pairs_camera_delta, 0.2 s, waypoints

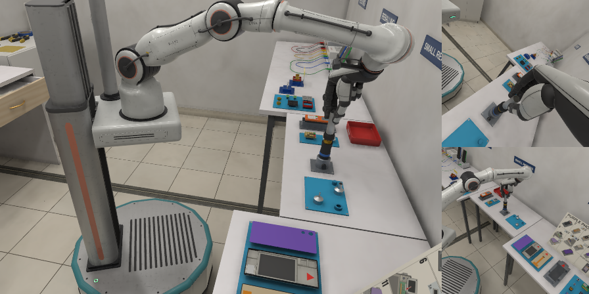R 354 -99 993, -4 84 54, -9 -54 83, 12, tips 21 50 177, 34 83 179, 9 83 178, -14 61 79, -31 60 72. Camera 621, 3 -85 -52

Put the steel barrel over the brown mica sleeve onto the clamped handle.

position x=+0 y=+7 z=+4 rotation rx=+0.0 ry=+0.1 rz=-0.2 grip=-12 thumb thumb_x=+4 thumb_y=+22 thumb_z=-7 index index_x=-3 index_y=-14 index_z=-5 middle middle_x=+0 middle_y=-9 middle_z=-4 ring ring_x=+0 ring_y=+0 ring_z=+0 little little_x=+1 little_y=+0 little_z=+0
